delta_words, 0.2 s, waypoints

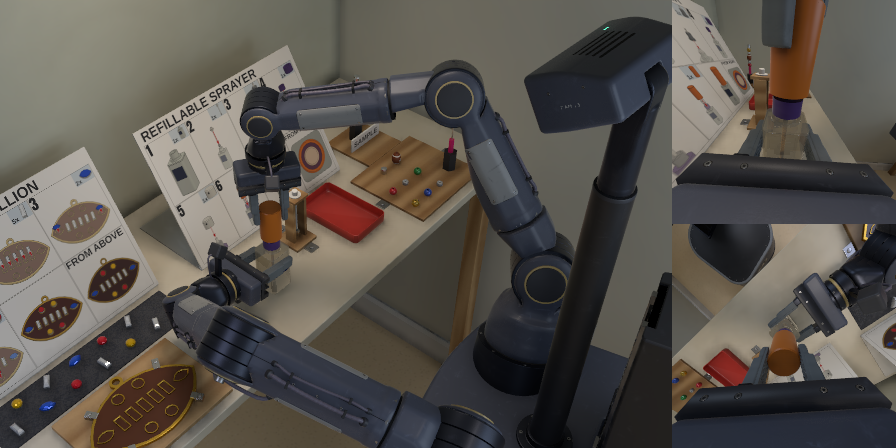R -120 1034 1156, 0 100 0, -96 0 -27, 40. L -116 1143 1161, 64 14 76, 76 0 -65, 49. Base. Camera 1214, 0 67 74, 100 0 0

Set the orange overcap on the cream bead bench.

R right 2 up 32 near 1 cw 9 close 9 L right 1 down 1 tipaway 0 close 9 B500500500
